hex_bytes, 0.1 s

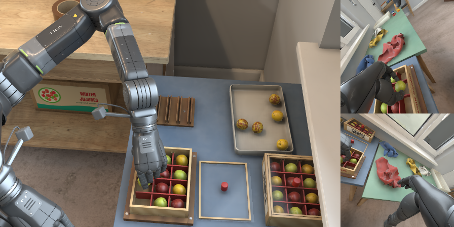R -234 846 421, 0 100 0, 90 0 -45, 96, tips 15 -12 123, 21 106 124, 4 106 125, -13 107 122, -28 104 102. L -61 965 623, 0 100 0, -19 0 98, 15, tips 15 -25 124, 15 -66 125, 6 -44 65, -10 -42 58, -22 -41 52. Camera 1034, 0 76 66, 100 0 0

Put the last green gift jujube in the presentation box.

80080080080080080000080080080080080080080080080080080080080080080080A803845800800800FFC800800800800800800800800800800800800800800800
